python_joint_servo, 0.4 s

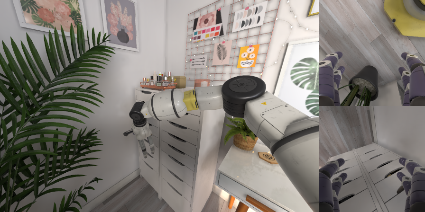R joints 121 8 -121 78 -83 63 -131, 921 -59 777, 46 -7 -89, 85 33 41, 191, tips 29 -108 234, 29 108 235, -29 108 235, -29 -108 235. L joints -26 8 -9 143 0 -98 3, 346 313 336, 26 -2 -97, -95 16 -26, 202, tips 29 117 235, 29 -116 235, -29 -116 235, -29 116 235. Torso joints 354. Camera 183 -21 1264, 94 -22 -26, -23 -97 0
right.servo_j([2.112, 0.147, -2.118, 1.361, -1.456, 1.107, -2.290])
right.gripper.move(0.191)
right.move_thumb(0.029, -0.108, 0.234)
right.move_index(0.029, 0.108, 0.235)
right.move_middle(-0.029, 0.108, 0.235)
right.move_ring(-0.029, -0.108, 0.235)
left.servo_j([-0.449, 0.136, -0.164, 2.494, 0.003, -1.719, 0.050])
left.gripper.move(0.202)
left.move_thumb(0.029, 0.117, 0.235)
left.move_index(0.029, -0.116, 0.235)
left.move_middle(-0.029, -0.116, 0.235)
left.move_ring(-0.029, 0.116, 0.235)
torso.move(0.354)

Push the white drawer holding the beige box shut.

finish()
